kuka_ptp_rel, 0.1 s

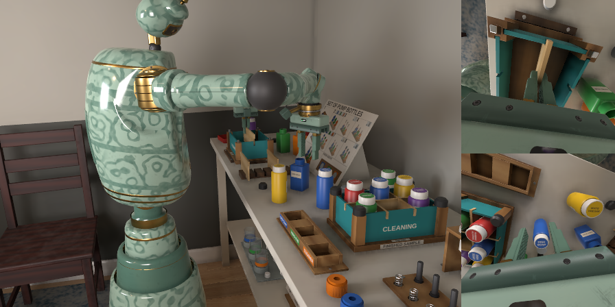R joints 99 44 -94 99 124 -105 59, 498 -216 991, 0 0 -100, -50 86 0, 40. L joints 68 72 -68 78 113 -99 -55, 466 533 908, 0 0 -100, 100 0 0, 5. Torso joints 326. Base. Camera 79 -1315 1325, 16 95 -27, 98 -17 -4

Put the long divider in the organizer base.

L: PTP_REL {A1 -0.40, A2 -0.29, A3 -0.03, A4 -0.43, A5 -0.39, A6 0.63, A7 -0.43}
L: GRIP(0.2)
